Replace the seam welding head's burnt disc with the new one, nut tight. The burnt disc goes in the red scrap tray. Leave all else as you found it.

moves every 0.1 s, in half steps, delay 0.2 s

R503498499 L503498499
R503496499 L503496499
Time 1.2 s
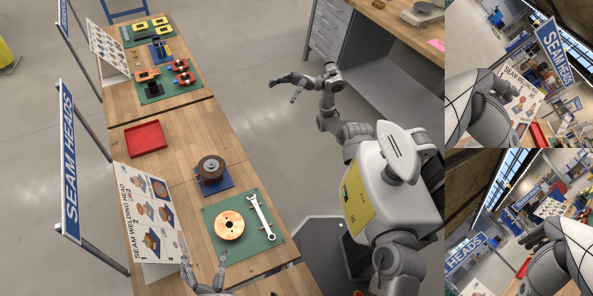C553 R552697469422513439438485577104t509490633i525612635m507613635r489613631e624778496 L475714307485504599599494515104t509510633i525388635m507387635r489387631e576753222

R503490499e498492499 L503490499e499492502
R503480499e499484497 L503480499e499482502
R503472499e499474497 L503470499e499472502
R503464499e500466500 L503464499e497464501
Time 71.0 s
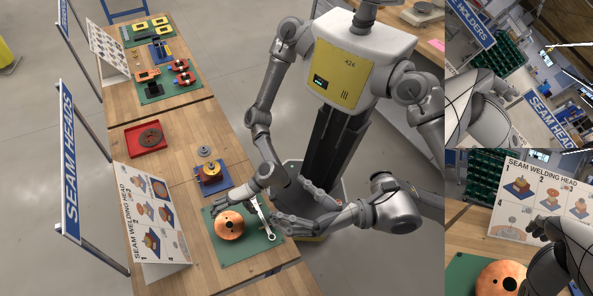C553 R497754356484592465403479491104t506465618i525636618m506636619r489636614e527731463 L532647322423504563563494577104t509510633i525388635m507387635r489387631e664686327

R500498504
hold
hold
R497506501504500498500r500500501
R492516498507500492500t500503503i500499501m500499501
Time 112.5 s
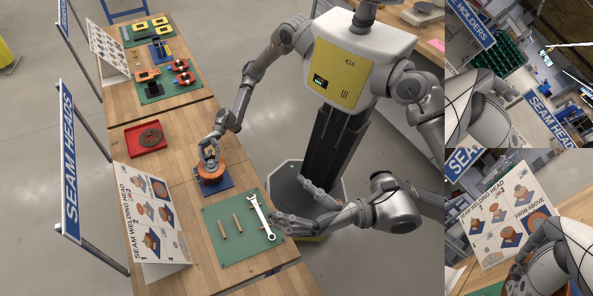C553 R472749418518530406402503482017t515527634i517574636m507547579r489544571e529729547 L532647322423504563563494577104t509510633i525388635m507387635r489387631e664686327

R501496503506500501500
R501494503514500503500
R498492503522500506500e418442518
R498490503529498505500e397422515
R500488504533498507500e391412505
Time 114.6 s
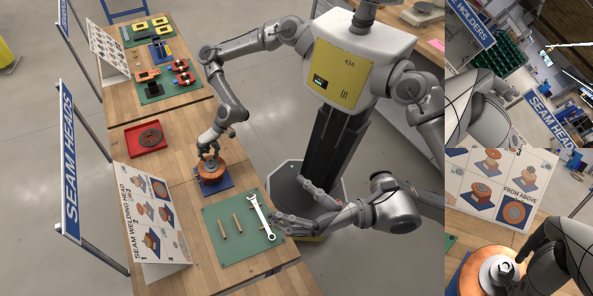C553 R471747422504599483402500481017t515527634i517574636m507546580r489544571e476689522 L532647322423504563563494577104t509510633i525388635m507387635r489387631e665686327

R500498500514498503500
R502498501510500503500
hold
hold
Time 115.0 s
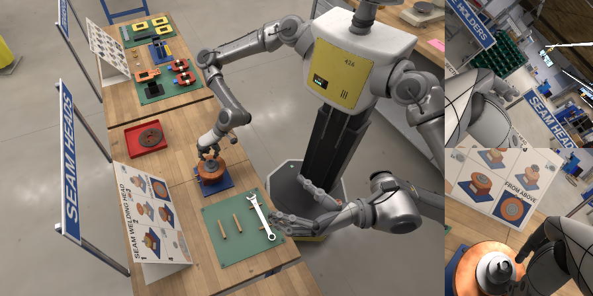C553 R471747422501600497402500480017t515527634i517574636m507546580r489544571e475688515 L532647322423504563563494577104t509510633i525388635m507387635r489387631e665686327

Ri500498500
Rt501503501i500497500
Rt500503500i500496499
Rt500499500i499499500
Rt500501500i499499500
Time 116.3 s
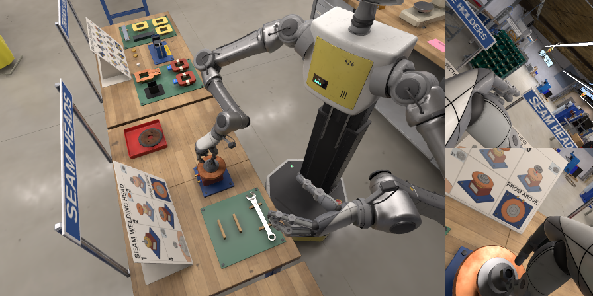C553 R470747419501600500402501480015t515528635i516571636m507546580r489544571e474688510 L531647322423504563563494577104t509510633i525388635m507387635r489387631e664686327

R516498484t501508499
R556496511t502509499
R548496525t501503500e504508505
R507498527t500499500
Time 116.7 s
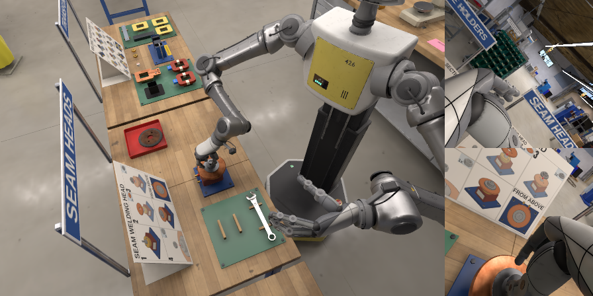C553 R471747412501600500402501481013t515530634i516571636m507546580r489544571e474690504 L532647321423503563563494577104t509510633i525388635m507387635r489387631e665686327

R485498526
R486500536
R500500541t500499500i499497499
R511500541i500495499
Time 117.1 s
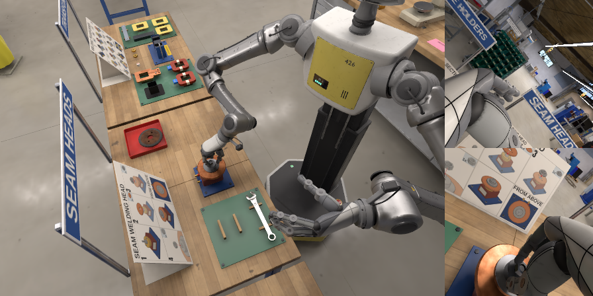C553 R475747416500600500402500480012t515532634i517573636m507547580r489544571e475690507 L532647322423503563563494577104t509510633i525388635m507387635r489387631e665686327

R485500519i500494498
R444500493i500497499
R455502479i500499500e490482485
R494500478i500501501e496496475
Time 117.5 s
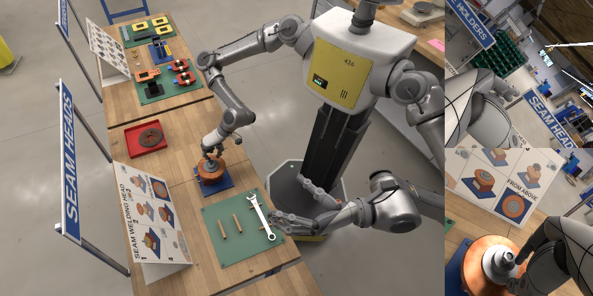C553 R474747423500600500402500481011t515531634i516570635m507547580r489544571e475689513 L532647323423504564563494577104t509510633i525388635m507387635r489387631e665686327

R516498477
R515496469
R501496466
R492498466t501507499
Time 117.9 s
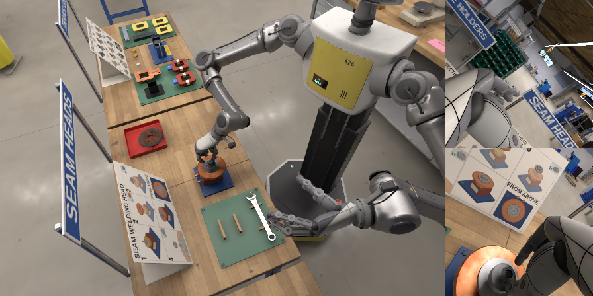C553 R470748418501600500402501480016t515526635i516571636m507547580r489544571e474688508 L531647322423504564563494577104t509510633i525388635m507387635r489387631e665686327

R516498484
R555496508t502509499
R548496525t501503500
R507498527t500499500e498494515
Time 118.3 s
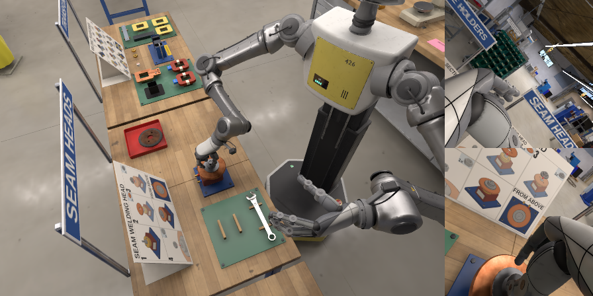C553 R471747412501600500402501481013t515530634i516571636m507547580r489544571e474689504 L532647321423504563563494577104t509510633i525388635m507387635r489387631e665686327

R486500529
R486500536
R501500539t500499500i499497499
R510500538
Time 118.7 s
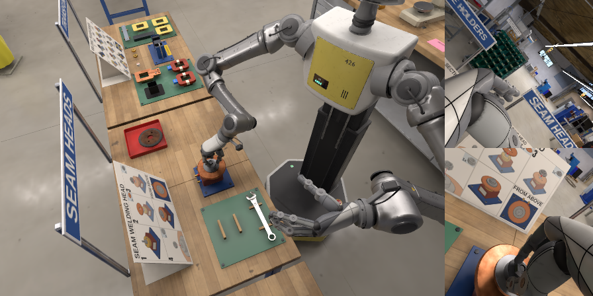C553 R475747417500600500402500480013t515532634i517574636m507547580r489544571e475689509 L532647321423503563563494577104t509510633i525388635m507387635r489387631e665686327

R486500520i500494498
R446500494
R454500480i500499500
R494500478i500501501e496498475
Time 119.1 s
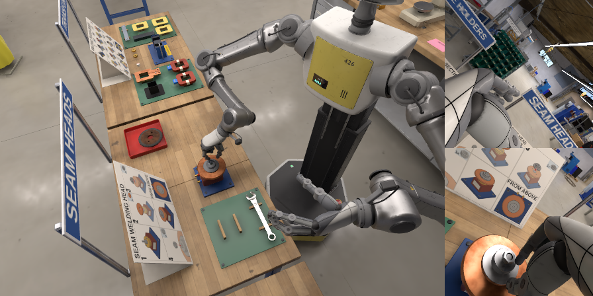C553 R474747423500600500402500481011t515531634i516571635m507547580r489544571e475689513 L532647322423504564563494577104t509510633i525388635m507387635r489387631e665686327

R516498477
R515496469
R501496466
R492498466t501506499
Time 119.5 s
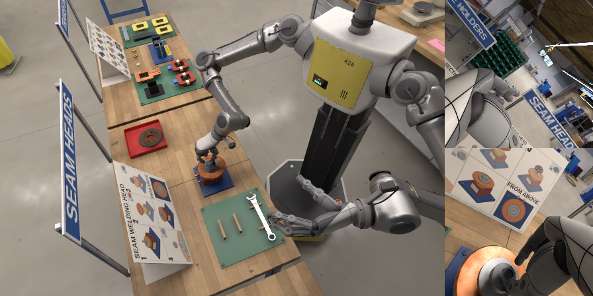C553 R470748418501600500402501480015t515527635i516571636m507547580r489544571e474688510 L531647322423504563563494577104t509510633i525388635m507387635r489387631e664686327

R515498486t502508499
R555496508t502509499
R548496525t501503500e504508505
R507498527t500499500
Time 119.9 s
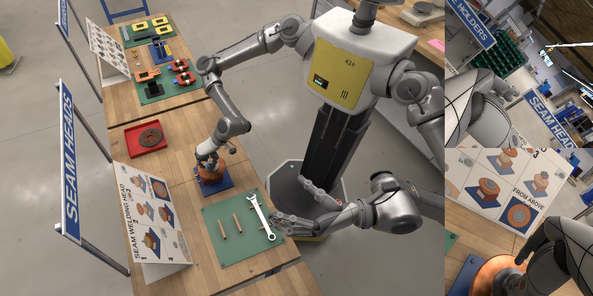C553 R473747412501600500402501481011t515531634i516571636m507547580r489544571e475691504 L531648321423504563563494577104t509510633i525388635m507387635r489387631e665686327

R486498529
R487500534t500498500
R501500539i499497499
R510500538t500499500i499495498
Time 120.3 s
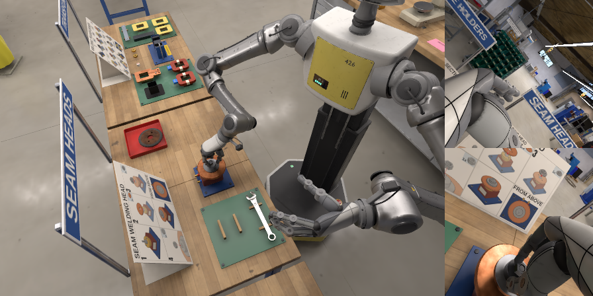C553 R475747417500600500402500480013t515532634i517574636m507547580r489544571e475689509 L532647321423503563563494577104t509510633i525388635m507387635r489387631e665686327

R486500520i500494498
R446500494i500496499
R454502480i500500501e492484486
R492500477i500501501
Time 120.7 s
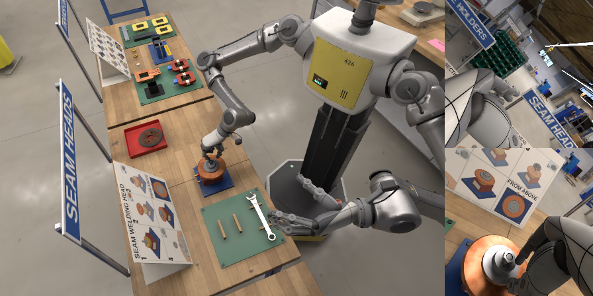C553 R474747423500600500402500481011t515531634i516570635m507547580r489544571e475689513 L532647322423504564563494577104t509510633i525388635m507387635r489387631e665686327

R516498477
R515496469
R501496466t501505500
R492498466
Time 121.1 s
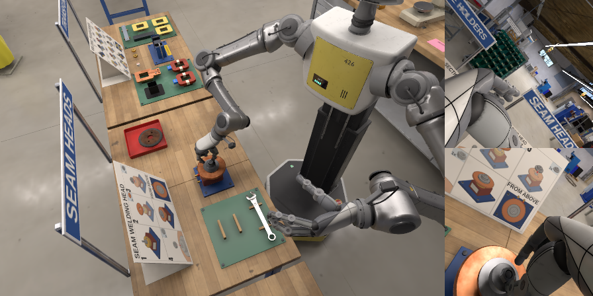C553 R470748418501600500402501480016t515527635i516571636m507547580r489544571e474688510 L531647322423504564563494577104t509510633i525388635m507387635r489387631e664686327

R515498486t502508499
R554496510t502509499
R548496525t501503499e504508505
R508498526t500499500
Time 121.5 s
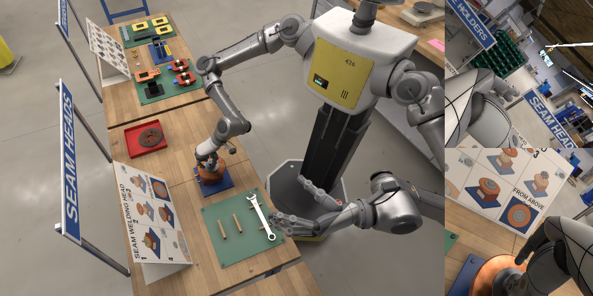C553 R471747412501600500402501481013t515530635i516571636m507547580r489544571e474689504 L532647321423504563563494577104t509510633i525388635m507387635r489387631e665686327

R487498527
R487500534t500498500
R501500539i499497499
R511500541t500499500i499494498
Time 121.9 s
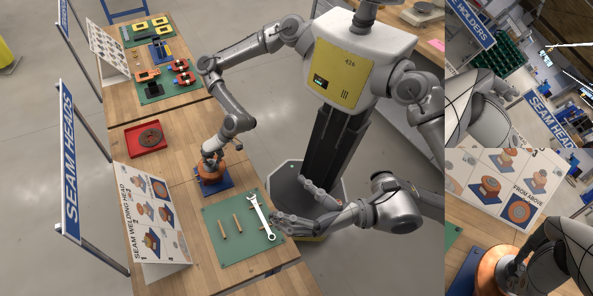C553 R475747417500600500402500480013t515532634i517575636m507547580r489544571e475689509 L532647321423503563563494577104t509510633i525388635m507387635r489387631e665686327

R500500525
R475500504i500495499
R472500493i500500501
hold
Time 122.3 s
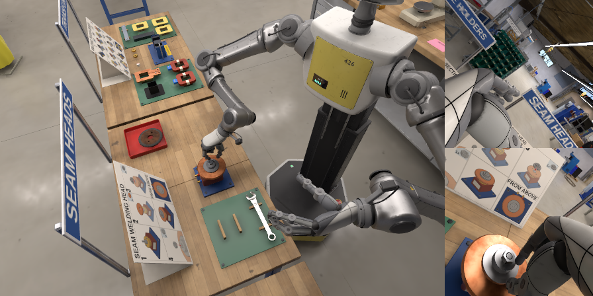C553 R475747423500600500402500481011t515531634i516570635m507547580r489544571e475689513 L532647322423504564563494577104t509510633i525388635m507387635r489387631e665686327

hold
hold
hold
R501498503
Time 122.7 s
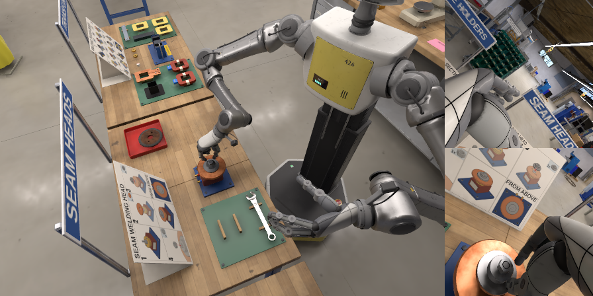C553 R472747422501600500402501481012t515531634i516570636m507547580r489544571e474688513 L531647322423504563563494577104t509510633i525388635m507387635r489387631e665686327

R493500501
R477500496
R474500490499500502500e494490490
R496498486
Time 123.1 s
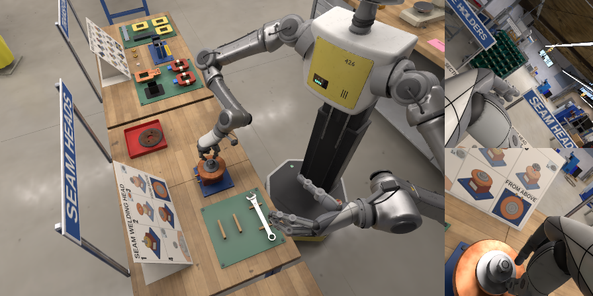C553 R471747422501600500402501481012t515531634i516570636m507547580r489544571e474688513 L532647322423504563563494577104t509510633i525388635m507387635r489387631e665686327

R515498481
R519498474
R510498467
R495498465t501505499
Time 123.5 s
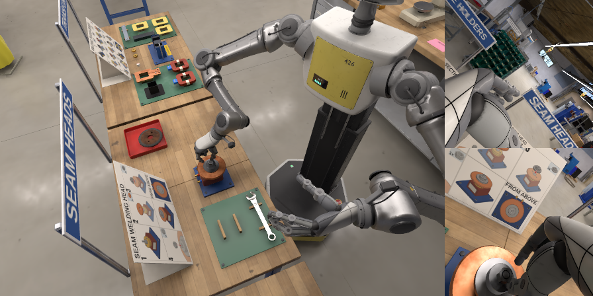C553 R469748419500600500402500480013t515529634i516570636m507547580r489544571e474688511 L531647322423504563563494577104t509510633i525388635m507387635r489387631e665686327

R500498472t501507499
R537496496t502509499
R556496518t501507499e505512496
R528498528t500501500
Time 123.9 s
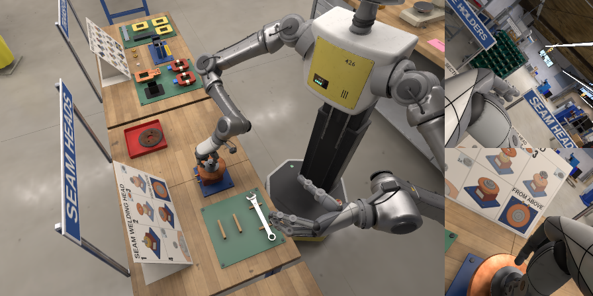C553 R470748412500600500402500480015t515528635i516570636m507547580r489544571e474689504 L532647322423503563563494577104t509510633i525388635m507387635r489387631e665686327

R493498528t500498500
R484500532
R494500538i499498499
R508500542
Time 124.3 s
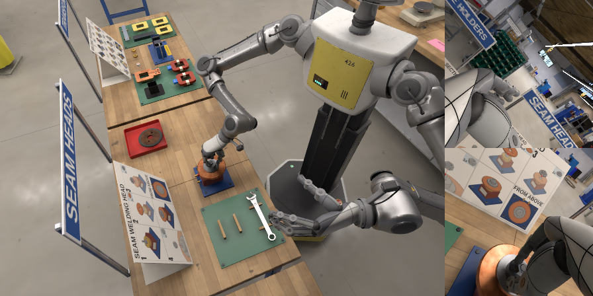C553 R475747416500600499402499480012t516532634i517573636m507547580r489544571e475690508 L532647322423503563563494577104t509510633i525388635m507387635r489387631e665686327

R501500531i500495498
R462500506i500495498
R444500484i500499500e491480492
R473500478
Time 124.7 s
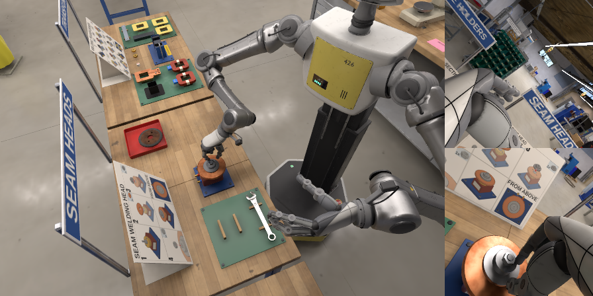C553 R474747423500600499402500480011t515531634i516570635m507547580r489544571e475689513 L532647322423504563563494577104t509510633i525388635m507387635r489387631e665686327

R507498479i500501501
R519498474
R510498467
R495498465t501505500
